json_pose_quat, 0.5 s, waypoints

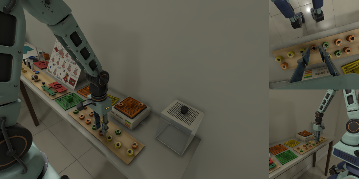R 353 21 854, 0 0 -100, 1 100 0, 38. Base. Camera 43 -376 1401, 69 49 -54, 62 -78 8
{"arm": {"position": [0.353, 0.021, 0.854], "rotation": [0.002, 0.005, 1.000, 0.000], "gripper": 0.038}, "base": [0.000, 0.000, 0.000]}

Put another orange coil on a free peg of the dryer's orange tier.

{"arm": {"position": [0.353, 0.021, 0.839]}}
